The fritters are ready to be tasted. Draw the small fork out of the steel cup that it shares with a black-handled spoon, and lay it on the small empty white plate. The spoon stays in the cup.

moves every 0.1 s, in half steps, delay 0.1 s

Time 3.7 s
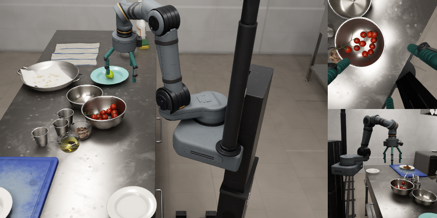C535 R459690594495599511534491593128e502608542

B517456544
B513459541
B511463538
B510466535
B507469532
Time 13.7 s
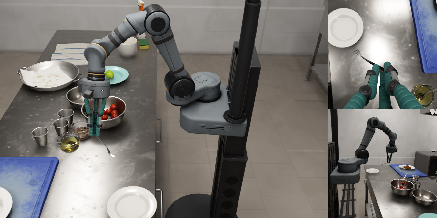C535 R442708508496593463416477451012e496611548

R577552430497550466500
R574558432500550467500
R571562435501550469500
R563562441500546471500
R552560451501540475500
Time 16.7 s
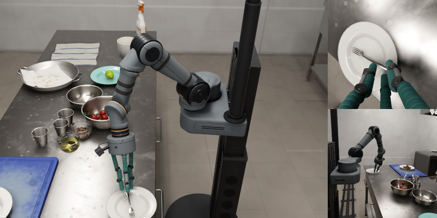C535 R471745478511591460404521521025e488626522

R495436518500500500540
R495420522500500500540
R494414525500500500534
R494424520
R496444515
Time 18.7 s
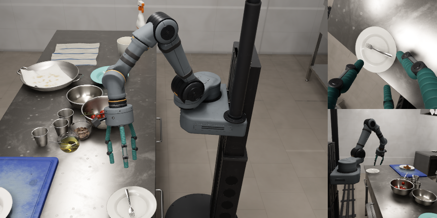C535 R469719485511591459405521521080e501613535

hold
hold
hold
hold
hold
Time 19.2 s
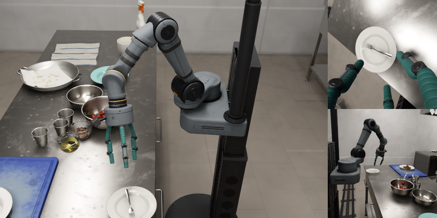C535 R469719485511591459405521521080e501613535

done
